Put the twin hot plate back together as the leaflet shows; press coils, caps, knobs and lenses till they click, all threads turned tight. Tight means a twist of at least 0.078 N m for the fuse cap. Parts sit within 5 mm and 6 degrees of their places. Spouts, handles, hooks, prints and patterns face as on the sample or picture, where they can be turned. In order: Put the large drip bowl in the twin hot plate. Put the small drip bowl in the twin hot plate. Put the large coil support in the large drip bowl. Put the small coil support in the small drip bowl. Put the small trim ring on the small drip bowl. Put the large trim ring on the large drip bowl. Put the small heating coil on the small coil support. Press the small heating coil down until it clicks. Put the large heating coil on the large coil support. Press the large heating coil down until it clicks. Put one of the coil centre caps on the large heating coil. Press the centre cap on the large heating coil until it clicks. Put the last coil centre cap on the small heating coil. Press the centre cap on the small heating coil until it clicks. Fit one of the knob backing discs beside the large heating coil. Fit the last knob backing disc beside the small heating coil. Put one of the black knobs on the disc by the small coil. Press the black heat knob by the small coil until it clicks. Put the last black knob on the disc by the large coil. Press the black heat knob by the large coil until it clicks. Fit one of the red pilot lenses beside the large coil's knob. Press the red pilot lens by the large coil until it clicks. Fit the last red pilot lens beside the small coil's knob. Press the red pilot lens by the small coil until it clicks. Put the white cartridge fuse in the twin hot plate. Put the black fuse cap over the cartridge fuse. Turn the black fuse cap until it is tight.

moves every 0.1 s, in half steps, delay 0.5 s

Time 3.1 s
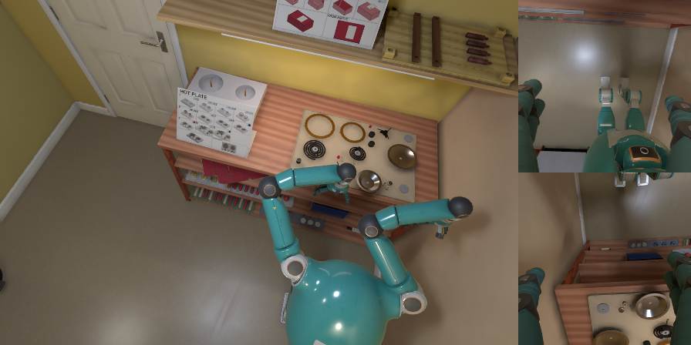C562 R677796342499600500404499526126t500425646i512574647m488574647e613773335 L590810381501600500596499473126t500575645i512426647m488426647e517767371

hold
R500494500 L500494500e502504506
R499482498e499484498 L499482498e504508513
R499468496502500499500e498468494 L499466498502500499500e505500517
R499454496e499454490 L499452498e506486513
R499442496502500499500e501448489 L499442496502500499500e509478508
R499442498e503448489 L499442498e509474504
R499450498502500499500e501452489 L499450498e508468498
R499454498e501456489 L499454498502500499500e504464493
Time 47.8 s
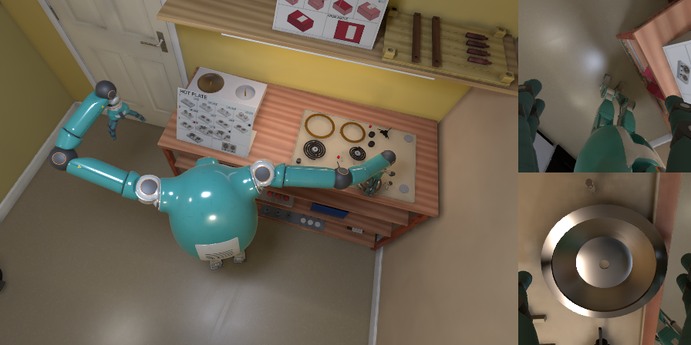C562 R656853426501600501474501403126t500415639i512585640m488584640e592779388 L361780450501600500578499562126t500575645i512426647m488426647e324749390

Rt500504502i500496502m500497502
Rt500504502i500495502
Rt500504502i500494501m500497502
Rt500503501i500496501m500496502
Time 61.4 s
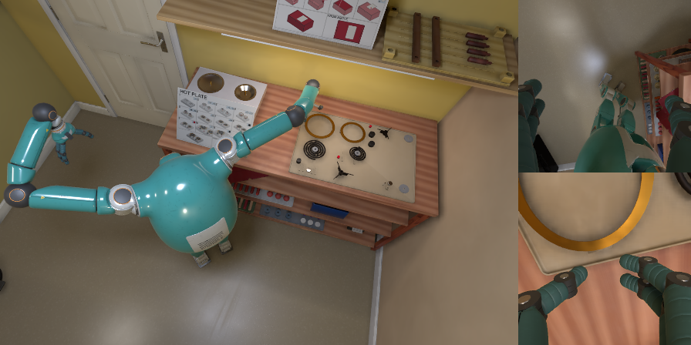C562 R573842521500600501456500410035t500473645i512524647m488525646e545762455 L313780421501600501552499585126t500575645i512426647m488426647e298749353

B484500467
B477501451
B471501440
R502500496500500500500 B468501435
B468501435
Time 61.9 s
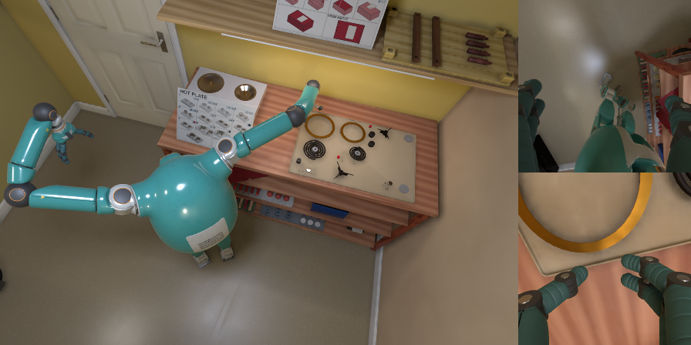C562 R574842520500600500455500411035t500473646i512526647m488525647e545762454 L314780422501600500553499585126t500575645i512426647m488426647e298749353

B471501439
B477501449
B484501464
B491500482
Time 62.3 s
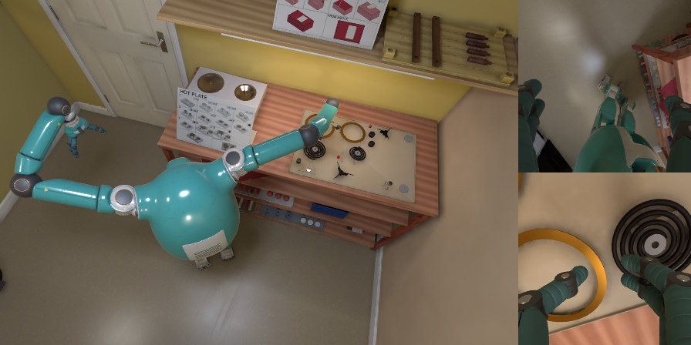C562 R598842486500600500442500419035t500473646i512526647m488525647e558762430 L326780429501600500565499576126t500575645i512426647m488426647e300749362

R497500506
hold
hold
hold
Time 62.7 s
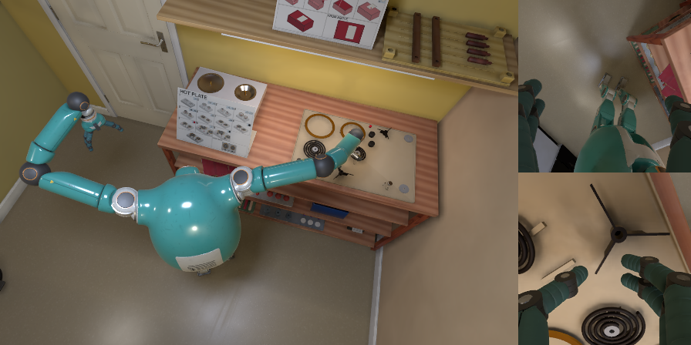C562 R619842444500600501429500430035t500473646i512526647m488525647e570762394 L340780435501600500577499563126t500575645i512426647m488426647e303749375

hold
hold
hold
hold
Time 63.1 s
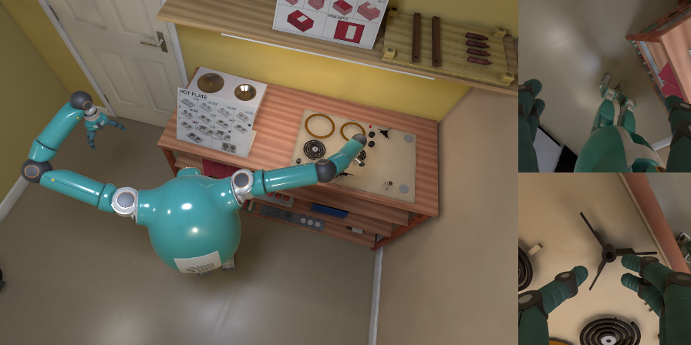C562 R620843441500600500428500431035t500473646i512526647m488525647e571762388 L342780436501600500578499562126t500575645i512426647m488426647e304749377

hold
R500502500
R501512496
R501524494
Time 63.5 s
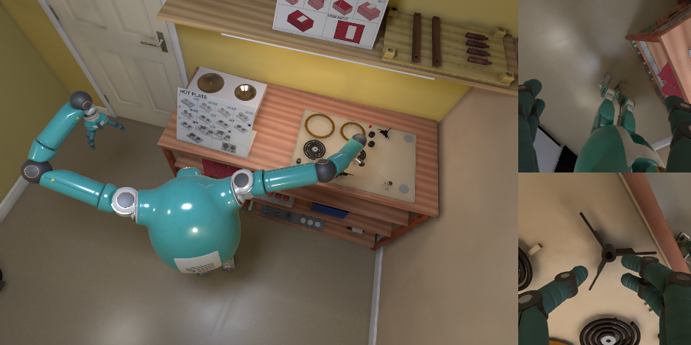C562 R620842440500600500428500431035t500473646i512526647m488525647e571762388 L342780436501600500578499562126t500575645i512426647m488426647e304749377

R499536494e497496516
R499540494e496494522
R501534496
R502522500
R500516500
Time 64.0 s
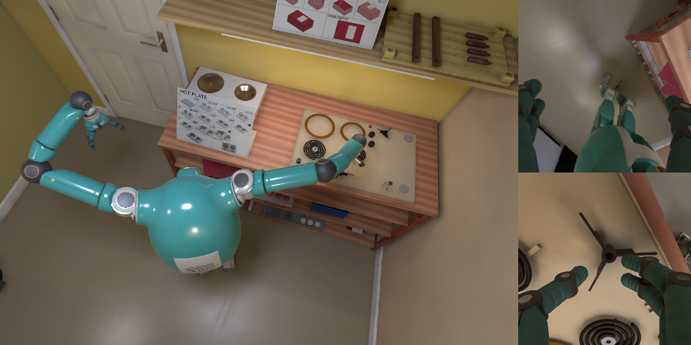C562 R620844440500600500428500431035t500473646i512526647m488525647e571762388 L342780436501600500578499562126t500575645i512426647m488426647e304749376

R500512500
R500506500
hold
hold
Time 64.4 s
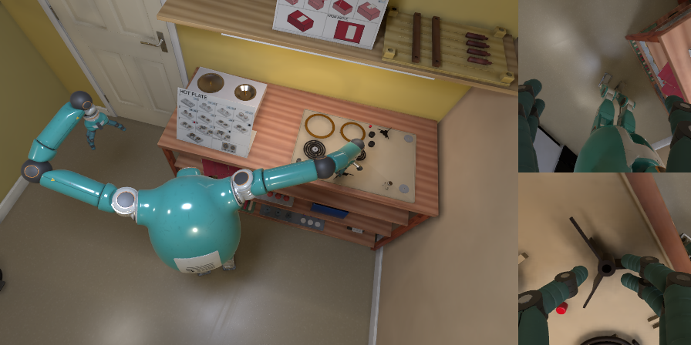C562 R620851439499600500428500431035t500473646i512526647m488525647e570762392 L342780436501600501578499562126t500575645i512426647m488426647e304749376

R498502498t500509500i500491500m500491500
R499504496t500512500i500487500m500488500
Rt500512500i500487500m500488500
Rt500503499i500496499m500497499
